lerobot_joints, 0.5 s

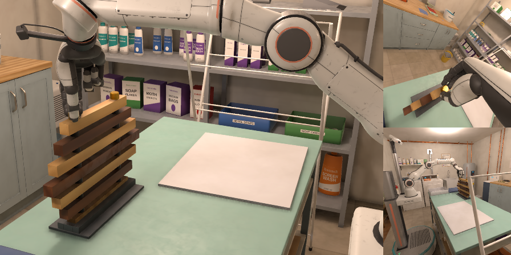R joints -10 47 42 -60 90 42, 844 31 312, 1 1 -100, 59 -81 0, 17, tips 21 47 177, 34 85 178, 8 86 178, -14 61 80, -31 60 72. Torso joints 575. Base. Camera 220 930 664, 32 -88 -34, -94 -35 2
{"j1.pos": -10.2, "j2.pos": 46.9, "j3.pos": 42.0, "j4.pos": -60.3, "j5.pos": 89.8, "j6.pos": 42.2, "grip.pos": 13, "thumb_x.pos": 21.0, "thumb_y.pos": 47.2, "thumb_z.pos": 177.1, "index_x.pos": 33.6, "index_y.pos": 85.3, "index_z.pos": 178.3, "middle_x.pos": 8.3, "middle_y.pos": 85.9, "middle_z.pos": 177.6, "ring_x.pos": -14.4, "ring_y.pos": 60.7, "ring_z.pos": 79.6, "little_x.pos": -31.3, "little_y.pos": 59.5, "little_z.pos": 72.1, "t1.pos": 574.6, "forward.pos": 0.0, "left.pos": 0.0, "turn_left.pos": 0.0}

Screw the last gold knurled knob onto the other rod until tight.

{"j1.pos": -8.1, "j2.pos": 40.1, "j3.pos": 53.2, "j4.pos": -50.0, "j5.pos": 73.7, "j6.pos": 34.5, "grip.pos": 19, "thumb_x.pos": 21.0, "thumb_y.pos": 42.3, "thumb_z.pos": 177.4, "index_x.pos": 33.7, "index_y.pos": 89.2, "index_z.pos": 178.3, "middle_x.pos": 8.3, "middle_y.pos": 89.1, "middle_z.pos": 177.7, "ring_x.pos": -14.8, "ring_y.pos": 60.8, "ring_z.pos": 79.2, "little_x.pos": -30.6, "little_y.pos": 59.5, "little_z.pos": 72.1, "t1.pos": 574.7, "forward.pos": 0.0, "left.pos": -0.1, "turn_left.pos": 0.0}
